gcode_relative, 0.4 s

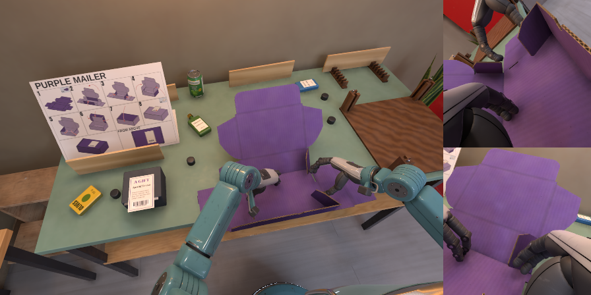R 431 -112 855, 3 50 -87, 100 1 4, 67, tips 14 6 124, 21 88 126, 4 87 125. L 456 60 816, 9 2 -100, -36 93 -1, 91, tips 15 6 125, 21 -100 125, 4 -100 125. Base. Camera 143 228 1517, 59 -8 -81, -18 -98 -4

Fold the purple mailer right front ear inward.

T1 G91 G1 X-9.6 Y15.0 Z-1.0 A0.0 B0.0 C0.0 S60.2
T1 M100 (thumb) 0.4 1.9 -0.5
T1 M100 (index) -0.1 0.0 -0.1
T1 M100 (middle) 0.0 0.1 0.0
T2 G91 G1 X0.0 Y0.0 Z0.0 A0.0 B0.0 C0.0 S90.1
